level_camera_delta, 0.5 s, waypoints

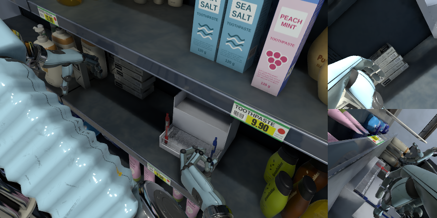R 134 548 396, 64 5 77, -77 3 64, 22, tips 16 70 128, 25 109 127, 6 109 127, -10 63 72, -20 60 62. L -258 486 652, 0 100 0, -64 0 -77, 108, tips 16 -23 126, 25 -155 127, 6 -155 127, -11 -156 122, -28 -156 103. Camera 1041, 2 68 73, 100 -3 0

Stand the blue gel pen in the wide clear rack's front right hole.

R456479447500500500513t500493499i500507500m500507500r501499499l500500500 L500500500500500500500
